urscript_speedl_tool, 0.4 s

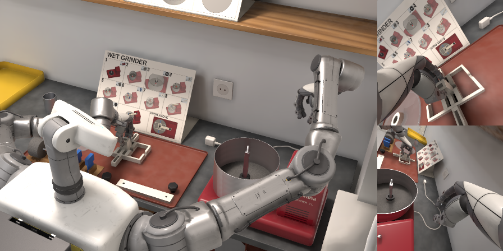R 383 878 1252, 0 100 0, -51 0 86, 20, tips 16 33 134, 26 69 135, 7 69 135, -11 43 72. L -238 1133 1453, 0 100 0, -39 0 -92, 22, tips 15 -29 134, 25 -68 135, 6 -67 136, -11 -45 62. Base. Camera 1197, 0 59 81, 100 -1 0

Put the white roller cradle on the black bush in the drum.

speedl(in_tool([0.001, 0.001, 0.000, 0.00, 0.00, 0.00]), a=5) # right
rq_move(207) # right
set_thumb([0.000, 0.000, 0.000]) # right
set_index([0.000, 0.000, 0.000]) # right
set_middle([0.000, 0.000, 0.000]) # right
set_ring([0.000, 0.000, 0.000]) # right
speedl(in_tool([0.078, 0.003, -0.139, 0.00, 0.00, 0.00]), a=5) # left
rq_move(237) # left
set_thumb([0.000, 0.000, 0.000]) # left
set_index([0.000, 0.000, 0.000]) # left
set_middle([0.000, 0.000, 0.000]) # left
set_ring([0.000, 0.000, 0.000]) # left
set_base([0.000, 0.000, 0.000])
